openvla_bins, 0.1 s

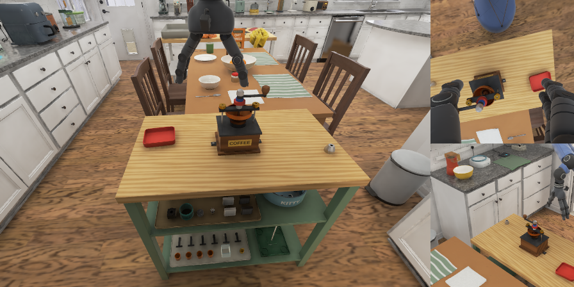R -10 -185 551, 0 78 63, -98 -13 16, 152, tips 0 -92 177, 15 90 178, -15 90 178. Base. Head 12 39. Camera 524, -1 -78 -63

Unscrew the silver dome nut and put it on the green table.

128 128 128 128 128 128 255 128 128 128 128 128 128 128 128 128 135 145 128 128 128
